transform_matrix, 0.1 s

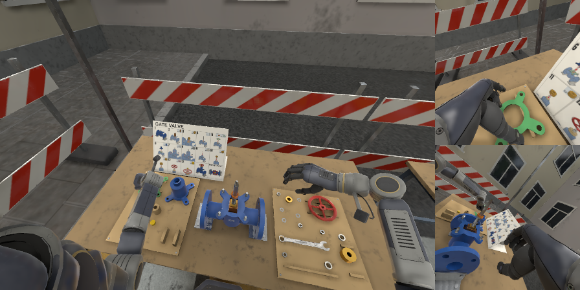R 475 -200 1009, 17 42 -89, 34 82 45, 40, tips 15 19 125, 21 74 126, 4 75 125, -12 75 122, -27 77 109. L 537 440 791, 43 0 -90, -1 -100 0, 72, tips 15 12 123, 15 -106 124, 6 -44 74, -10 -40 66, -22 -39 59. Base. Camera 114 13 1533, 70 12 -70, 17 -99 0
right matrix: -0.924 0.341 0.175 0.475 0.383 0.823 0.420 -0.200 0.000 0.455 -0.891 1.009; gripper: 0.040; thumb: 0.015 0.019 0.125; index: 0.021 0.074 0.126; middle: 0.004 0.075 0.125; ring: -0.012 0.075 0.122; little: -0.027 0.077 0.109
left matrix: 0.901 -0.009 0.435 0.537 -0.009 -1.000 -0.002 0.440 0.435 -0.003 -0.901 0.791; gripper: 0.072; thumb: 0.015 0.012 0.123; index: 0.015 -0.106 0.124; middle: 0.006 -0.044 0.074; ring: -0.010 -0.040 0.066; little: -0.022 -0.039 0.059
base: 0.000 0.000 0.000

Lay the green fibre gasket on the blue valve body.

right matrix: -0.923 0.341 0.175 0.476 0.384 0.822 0.420 -0.201 -0.001 0.455 -0.890 0.999; little: -0.028 0.077 0.109
left matrix: 0.901 -0.010 0.434 0.536 -0.010 -1.000 -0.002 0.440 0.434 -0.003 -0.901 0.780; ring: -0.010 -0.040 0.065; little: -0.021 -0.039 0.060
